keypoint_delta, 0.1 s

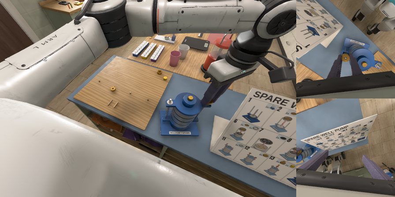R 481 159 41, 0 100 0, 62 0 -78, 128. L 216 335 232, 0 100 0, -91 0 -41, 27. Base. Head 23 54. Camera 1360, 0 81 58, 100 0 0

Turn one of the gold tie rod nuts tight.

R500500500 L500500501506500521495500479 B500500500 E500500
